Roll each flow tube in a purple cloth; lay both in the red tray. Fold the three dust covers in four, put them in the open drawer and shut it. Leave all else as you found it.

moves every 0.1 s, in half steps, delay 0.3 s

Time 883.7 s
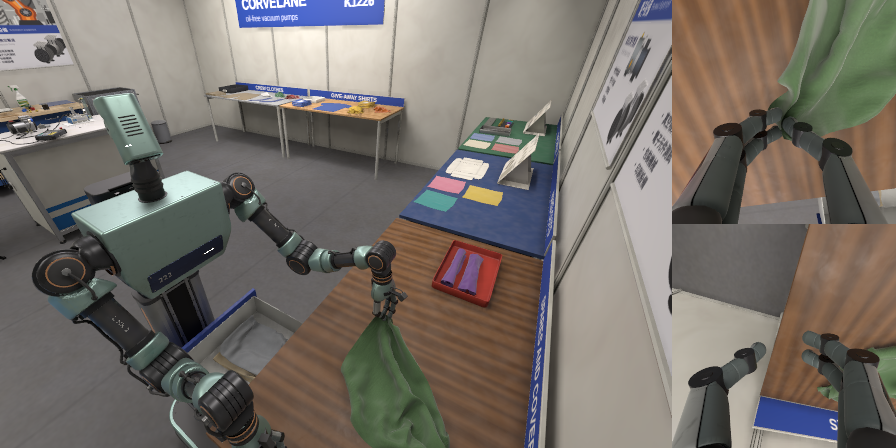C533 R457689310523596484526510596040t500471646i512528647m488528647e387672358 L531693415511599492427503431000t500507647i512491647m488491648e463666458

R496458500e501458497 L498458501e501458497
R496458501e501458497 L497458499e501458497
R498460501e501460497 L497460499e501460497
R498460501e501460497 L498460501e501460497
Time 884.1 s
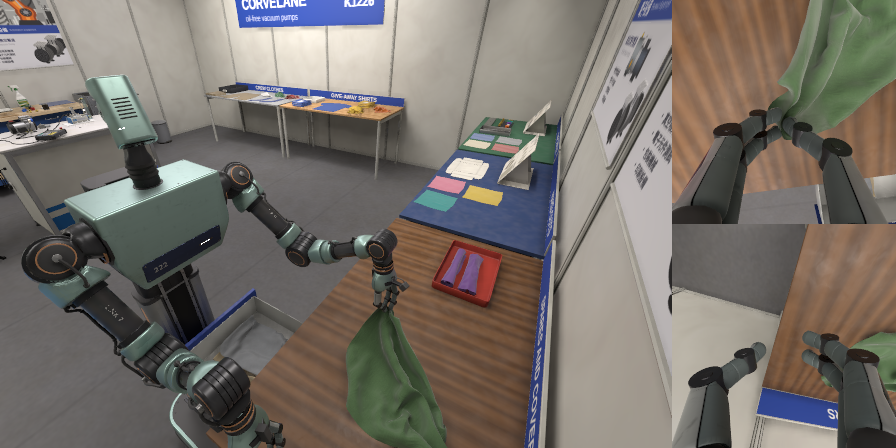C533 R458679310523596484526510596040t500471646i512528647m488528647e388663358 L531683415511599492427503431000t500507647i512491647m488491648e463657458

R498462501e501460497 L496462501e499460498
R498460501e501458497 L496458501e499458498
R498458501e501458497 L498456501e501456497
R496466501e497462499 L498464501e499460498
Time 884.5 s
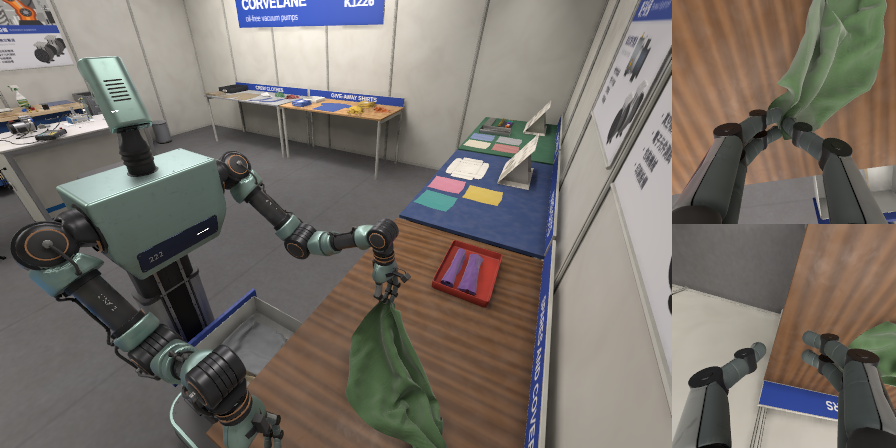C533 R458670310523596484526510596040t500471646i512528647m488528647e388654358 L531674415511599492427503431000t500507647i512491647m488491648e463648458

R496478501e496468500 L498476501e497468499
hold
R497496499
hold
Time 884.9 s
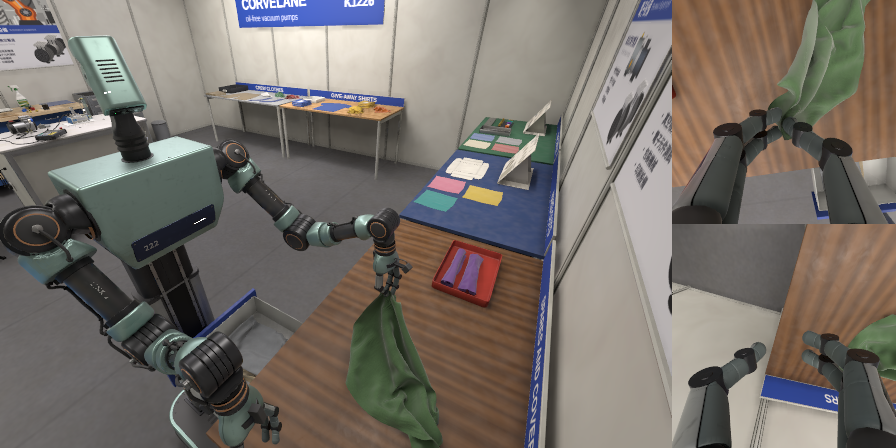C533 R458662310523596484526510596040t500471646i512528647m488528647e387645358 L531666415511599492427503431000t500507647i512491647m488491648e463640458

hold
hold
hold
hold
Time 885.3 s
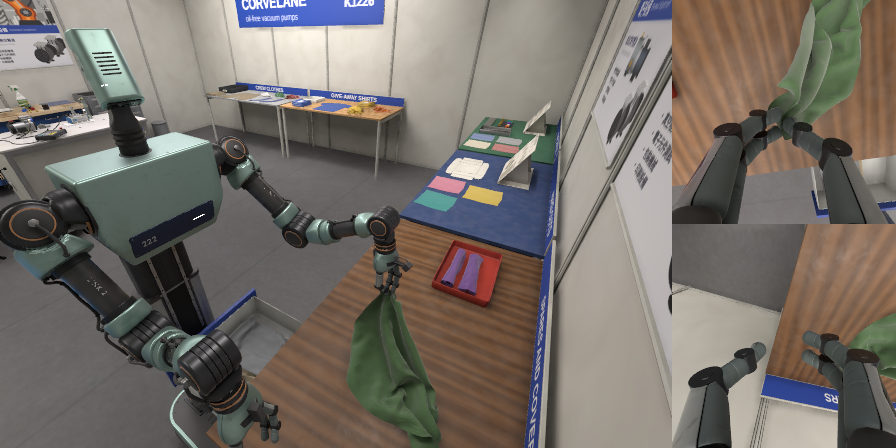C533 R458661310523596484526510596040t500471646i512528647m488528647e387644358 L531665415511599492427503431000t500507647i512491647m488491648e462638458

hold
R496518519508502493500 L490494506498502494500
R495538536516504485500 L482492514495502491500
R491544542518504485500 L479492517495502491500
R491542542518504485500 L479492517495502491500
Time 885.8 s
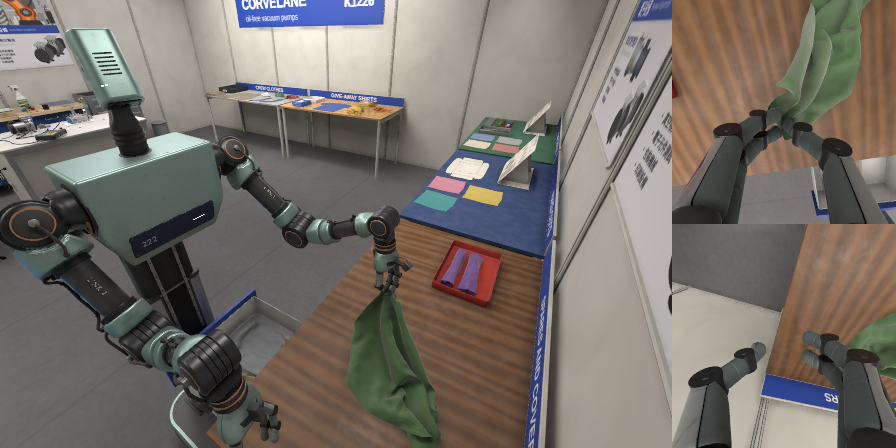C533 R458661310523596485526509596040t500471646i512528647m488528647e387644358 L531665415511599492427503431000t500507647i512491647m488491648e462638458

R493544542517504483500 L478492515495504491500
R494544539517504483500 L479492512495504491500
R494544539519504484500 L482492514494502490500
R494544541519504484500 L482494514494502490500
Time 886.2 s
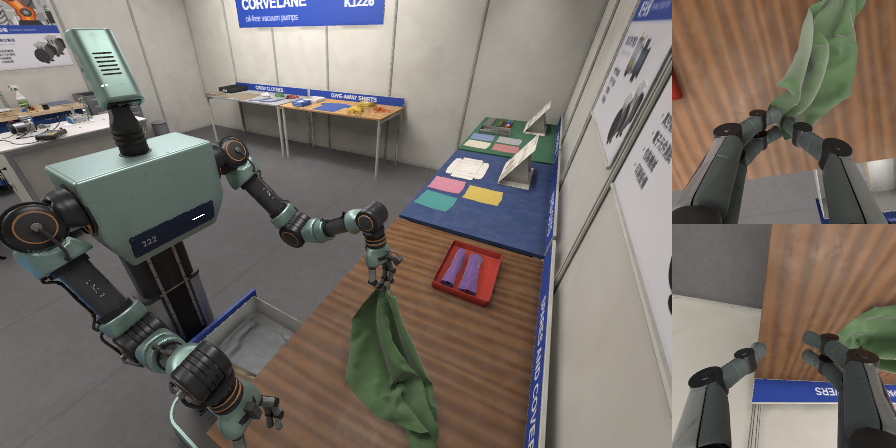C533 R457671320534594497529493595040t500471646i512528647m488528647e379649362 L527664418518598488426505433000t500507647i512491647m488491648e458642464

R494546541518504485500 L481494516495504491500
R493546542517504483500 L478492515495504491500
R493546542517504483500 L478492515495502491500
R494542539518504485500 L482492514495502491500
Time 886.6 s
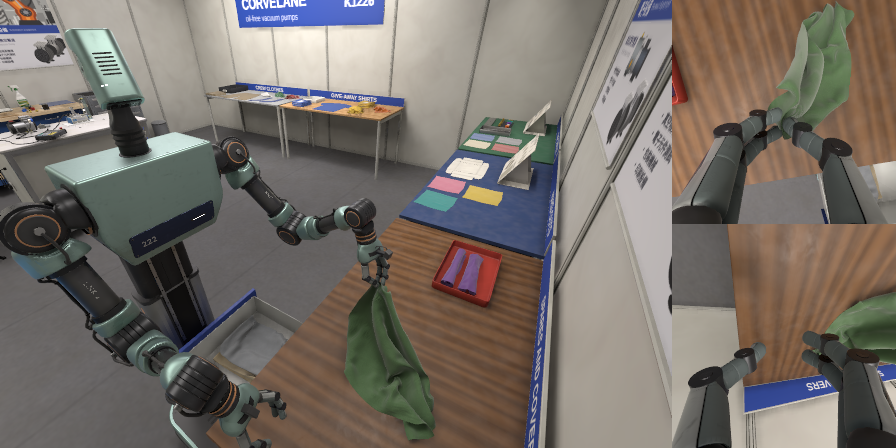C533 R456682329546589508531476592040t500471646i512528647m488528647e369654367 L524663421525595483425508434000t500507647i512491647m488491648e454646472

R496524523512502491500 L488494509498502494500
hold
hold
hold
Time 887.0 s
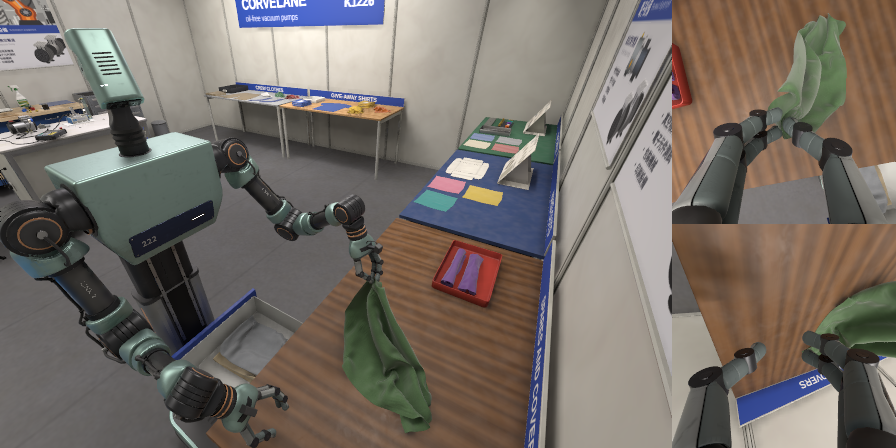C533 R456691337556581517530461587040t500471646i512528647m488528647e359657372 L520661424531593479424510435000t500507647i512491647m488491648e451647481

hold
hold
L494496502
hold
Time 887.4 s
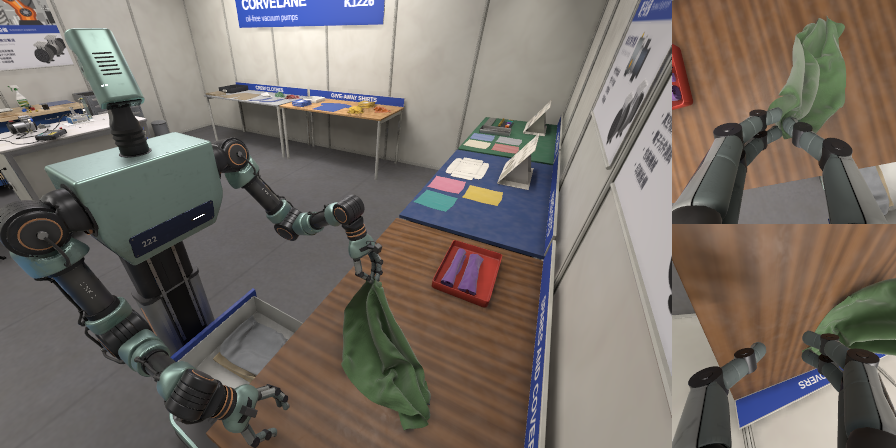C533 R456692337556581518530461587040t500471646i512528647m488528647e359657372 L520661424531593479424510435000t500507647i512491647m488491648e451648481

hold
hold
R498494501 L498494501
R498482501e500484500 L496482501e500484500
R498466501e499466498 L496464501e499466498
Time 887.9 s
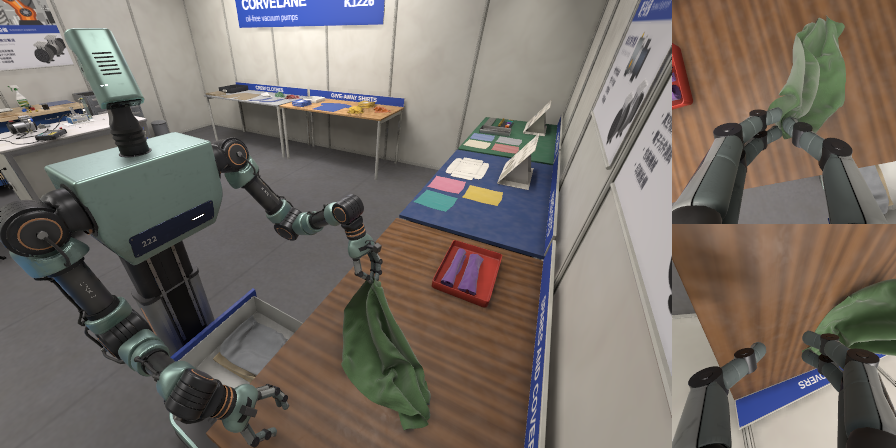C533 R456691337556581518530461587040t500471646i512528647m488528647e359657372 L520661424531593479424510435000t500507647i512491647m488491648e450648482

R496454501e499458498 L496452500e501458497
R496446500e501458497 L496446500e505456496
R497448499e503458497 L497448499e505456496
R500456500e502458499 L498456501e501458497
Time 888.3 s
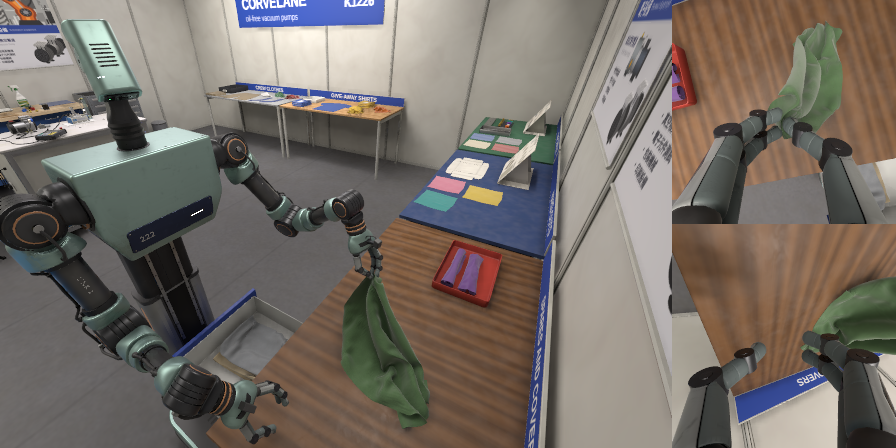C533 R456686337556581518530461587040t500471646i512528647m488528647e359654372 L520656424531593479424510435000t500507647i512491647m488491648e451644482

R498458501e502458499 L498456501e500458500
R498460501e499460498 L498460501e500460500
R496464501e499460498 L498462501e497462499
R496472501e497460499 L496470501e494464500
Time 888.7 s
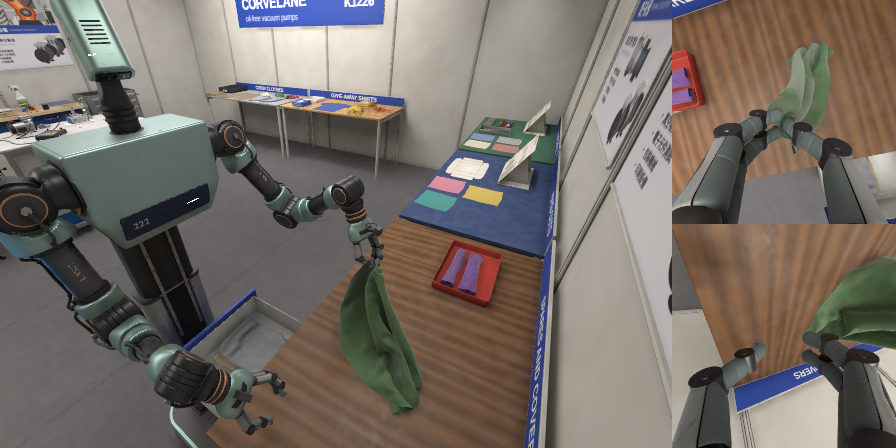C533 R456675337556581518530461587040t500471646i512528647m488528647e359644372 L520645424531593479424510435000t500507647i512491647m488491648e451634481

R497486499
R497496499
hold
hold
